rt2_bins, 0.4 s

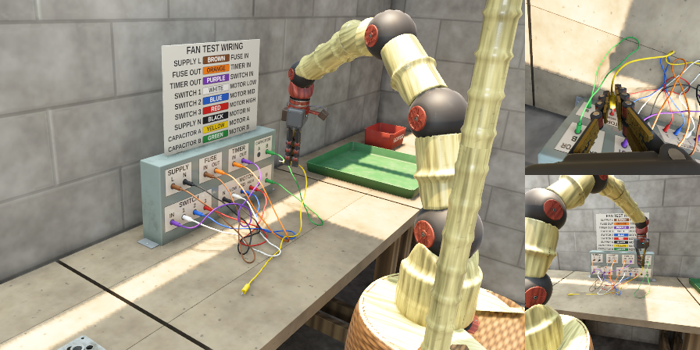R 620 -340 188, 9 -5 -99, -35 93 -8, 11. Base. Camera -177 928 681, 55 -76 -35, -80 -60 4

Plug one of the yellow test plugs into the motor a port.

0 168 119 68 127 126 77 255 128 128 128
